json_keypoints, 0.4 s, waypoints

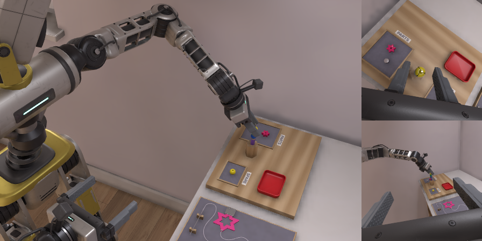R 398 -57 358, 0 100 -8, 100 1 5, 110. L 444 512 147, 45 33 -83, 59 -81 0, 42. Base. Camera 872 -443 1118, -44 59 -68, 80 60 0
{"right": {"points": [398.7, -176.6, 367.9, 333.5, -57.4, 355.2, 463.3, -56.5, 361.3]}, "left": {"points": [389.9, 472.0, 246.7, 462.5, 487.0, 147.4, 426.0, 536.9, 147.5]}, "base": [0.0, 0.0, 0.000]}

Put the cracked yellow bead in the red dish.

{"right": {"points": [398.9, -176.4, 368.1, 333.7, -57.2, 355.5, 463.5, -56.4, 361.5]}, "left": {"points": [390.0, 472.1, 248.8, 454.6, 498.0, 149.5, 434.0, 526.1, 149.5]}, "base": [-0.2, 0.0, 0.000]}
